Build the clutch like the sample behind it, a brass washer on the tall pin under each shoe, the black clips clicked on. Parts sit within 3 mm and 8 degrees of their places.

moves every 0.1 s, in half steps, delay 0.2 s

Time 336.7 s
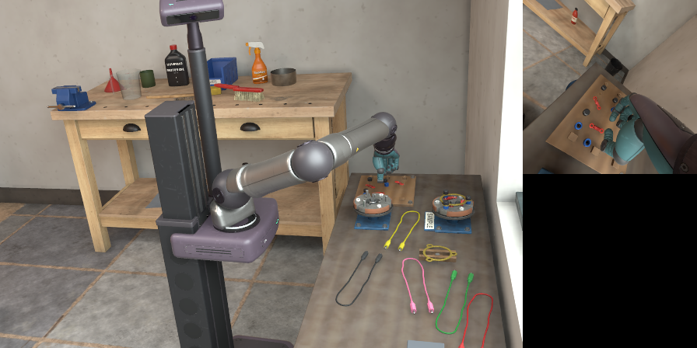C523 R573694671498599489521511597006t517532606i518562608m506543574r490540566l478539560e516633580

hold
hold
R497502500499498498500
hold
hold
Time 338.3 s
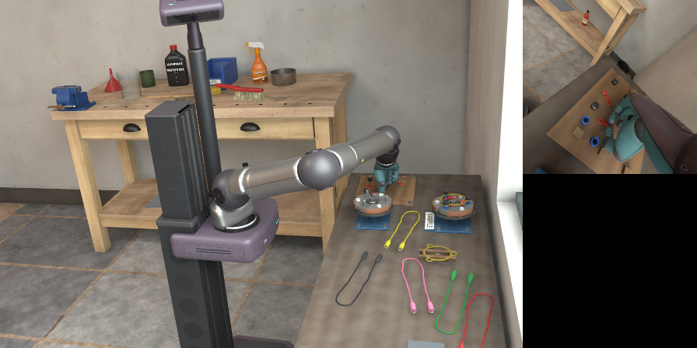C523 R573704671498599488514512598000t517536606i518557608m506543574r490540566l478539560e520639580

Rt501502498i501497497m500500498r500500498l501500498
Rt501504497i501496496m500500497r500500497
Rt501505497m500500497l501501497
Rt500506497i500494497m500500497r500500497
Rm500500497r500500497l501500497
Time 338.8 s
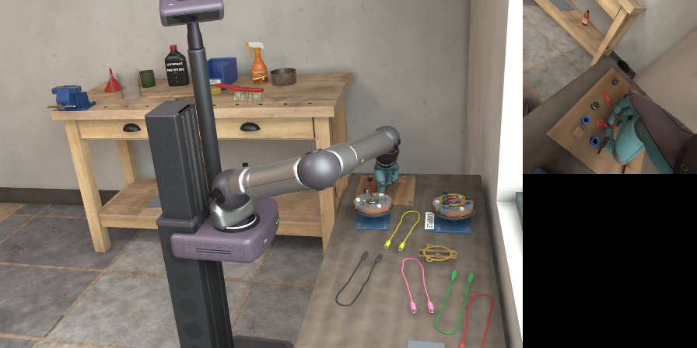C523 R573704671498599488514512598000t518536606i519554608m506543573r490540564l479539558e520639580

R497488500m500500497l500500498
R499474498i501494497m500500497r500500497l500500498e497498500
R498448497m500500497l500500498e492490499
R496426491501498502500
R489404471506494505500m500500497r500501497l500501498
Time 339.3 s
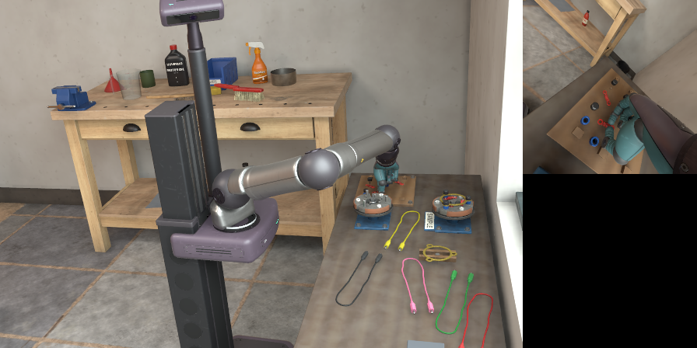C523 R573703671498599488514512598000t517536606i519554608m506544568r490540560l479540555e520638580

R480396448511488512500
R470414416513486515500e457518450
R461440390514484517500m500501498r500501499l500501499
R457470374516484518500
R453494371514484517500
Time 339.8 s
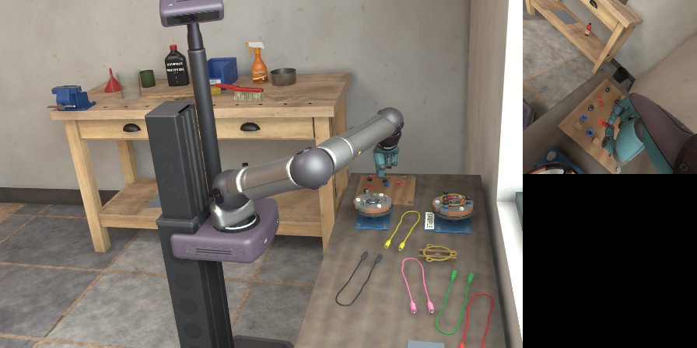C523 R571686664494600492509508599000t517536606i519554608m507544564r490541557l478541552e515637576

R460522396509488513500t501506498r500502499
R471540425506492508500e464548459
R483538458e481534477
R491524480
hold
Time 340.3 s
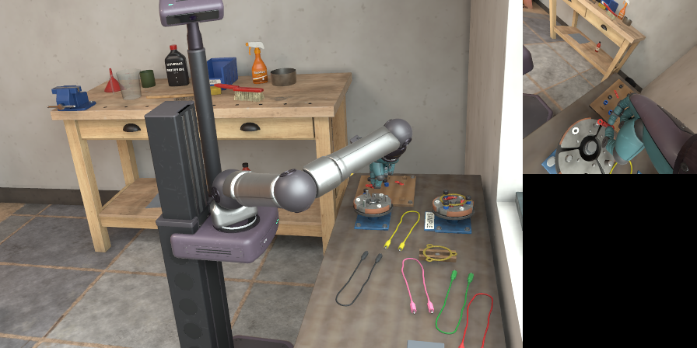C523 R563685642485599500499500600000t518536606i519554608m507545563r490543556l478541551e504645564

hold
hold
R498500501
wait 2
R497500502500502486500
R496502505500504473500
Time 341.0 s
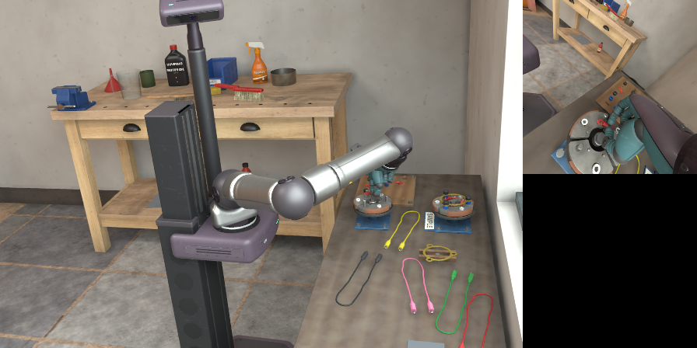C523 R562688640484599500498500600000t518536606i519554608m507545563r490543556l478541551e503648562

R495500503500504473500
R497500502
R500502503500502493500
R501504504
R500506503500500500500
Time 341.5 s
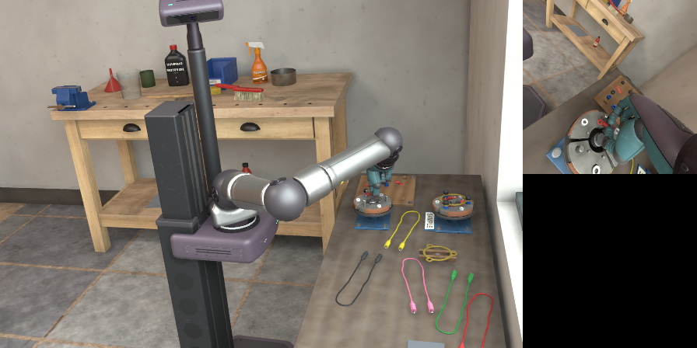C523 R562689640496600500500500600000t518536606i519554608m507545563r490543556l478541551e498647560

R498506501500498500500
R497504500500500493500
R497502500500504486500
R497500500501504480500
R496500501501500480500
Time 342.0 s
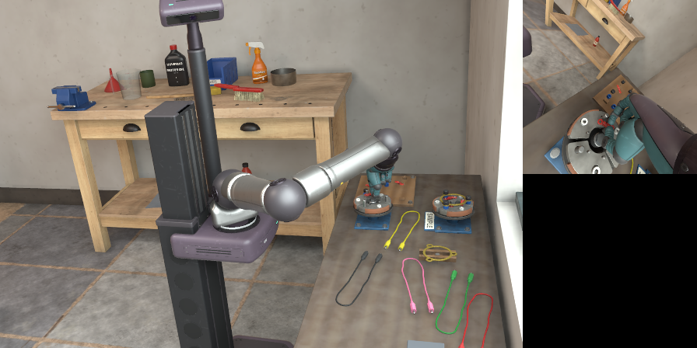C523 R563690641498600500500500600000t518536606i519554608m507545563r490543556l478541551e498647560

R497500502500498486500
R498500501
hold
hold
hold
